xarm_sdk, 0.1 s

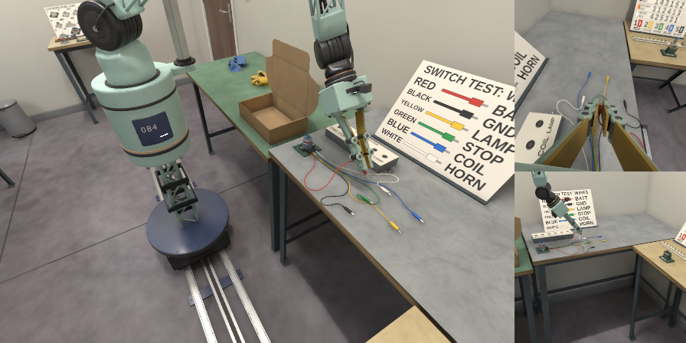R 697 517 104, 62 -3 -79, -3 -100 2, 8. Base. Camera 1082 -14 613, -68 31 -67, 47 88 -6
arm.set_servo_cartesian([696.8, 517.3, 103.5, 178.8, -38.1, -1.0])
arm.set_gripper_position(37)
base.move(0.0, 0.0, 0.0)

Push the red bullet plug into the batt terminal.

arm.set_servo_cartesian([686.8, 532.3, 112.5, 179.5, -30.7, -1.4])
arm.set_gripper_position(1)
base.move(0.1, 0.0, 0.0)
